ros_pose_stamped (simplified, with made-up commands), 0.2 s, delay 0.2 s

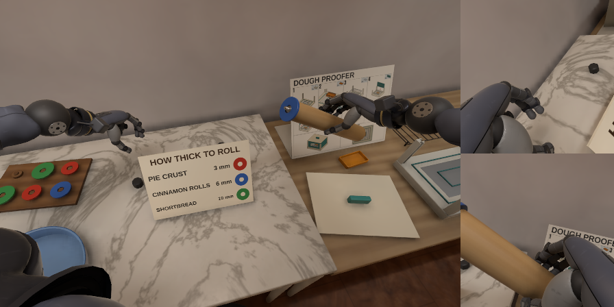R 649 -80 239, -1 53 -84, 88 41 25, 41, tips 15 18 124, 22 74 125, 4 74 125, -13 75 121, -27 73 109. L 459 434 181, 10 -16 -98, -99 0 -10, 43, tips 15 -18 124, 24 -76 126, 7 -76 126, -10 -40 66, -21 -39 60. Base. Camera 124 24 659, 61 20 -77, 31 -95 0
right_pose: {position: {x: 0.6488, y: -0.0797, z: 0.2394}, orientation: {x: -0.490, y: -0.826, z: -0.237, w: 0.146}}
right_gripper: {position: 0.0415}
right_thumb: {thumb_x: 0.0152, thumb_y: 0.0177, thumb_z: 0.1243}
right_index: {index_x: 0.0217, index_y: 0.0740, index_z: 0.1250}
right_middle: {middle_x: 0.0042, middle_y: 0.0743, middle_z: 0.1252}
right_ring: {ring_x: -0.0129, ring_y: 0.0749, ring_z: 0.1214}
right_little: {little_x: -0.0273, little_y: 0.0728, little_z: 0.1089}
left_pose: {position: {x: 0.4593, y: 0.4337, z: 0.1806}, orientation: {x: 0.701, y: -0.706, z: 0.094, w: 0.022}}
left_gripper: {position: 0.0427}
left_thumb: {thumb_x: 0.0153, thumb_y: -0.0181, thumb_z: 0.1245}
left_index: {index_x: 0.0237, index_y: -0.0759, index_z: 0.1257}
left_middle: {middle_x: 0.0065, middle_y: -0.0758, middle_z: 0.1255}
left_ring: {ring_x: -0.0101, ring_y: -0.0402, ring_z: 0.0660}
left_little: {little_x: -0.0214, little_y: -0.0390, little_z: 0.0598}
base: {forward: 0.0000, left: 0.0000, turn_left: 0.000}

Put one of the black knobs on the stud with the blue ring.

right_pose: {position: {x: 0.6486, y: -0.0801, z: 0.2407}, orientation: {x: -0.490, y: -0.826, z: -0.237, w: 0.146}}
right_gripper: {position: 0.0266}
right_thumb: {thumb_x: 0.0174, thumb_y: 0.0606, thumb_z: 0.1082}
right_index: {index_x: 0.0211, index_y: 0.0523, index_z: 0.1190}
right_middle: {middle_x: 0.0047, middle_y: 0.0614, middle_z: 0.1212}
right_ring: {ring_x: -0.0125, ring_y: 0.0685, ring_z: 0.1201}
right_little: {little_x: -0.0267, little_y: 0.0702, little_z: 0.1094}
left_pose: {position: {x: 0.4255, y: 0.4554, z: 0.0942}, orientation: {x: 0.679, y: -0.734, z: 0.012, w: 0.004}}
left_gripper: {position: 0.0429}
left_thumb: {thumb_x: 0.0154, thumb_y: -0.0178, thumb_z: 0.1245}
left_index: {index_x: 0.0239, index_y: -0.0757, index_z: 0.1262}
left_middle: {middle_x: 0.0065, middle_y: -0.0766, middle_z: 0.1254}
left_ring: {ring_x: -0.0102, ring_y: -0.0401, ring_z: 0.0667}
left_little: {little_x: -0.0206, little_y: -0.0386, little_z: 0.0598}
